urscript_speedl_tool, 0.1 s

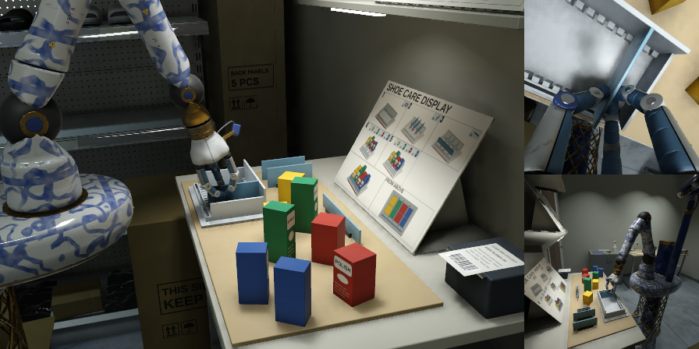R -106 461 1131, 25 96 11, 25 5 -97, 1, tips 0 -11 147, 6 4 146, -6 4 146. Base. Camera 1388, -1 35 94, 100 4 0

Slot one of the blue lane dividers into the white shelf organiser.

speedl(in_tool([-0.007, 0.002, 0.021, 0.00, 0.00, 0.00]), a=5)
rq_move(255)
set_thumb([0.000, 0.000, 0.000])
set_index([0.000, 0.000, 0.000])
set_middle([0.000, 0.000, 0.000])
set_base([0.000, 0.000, 0.00])
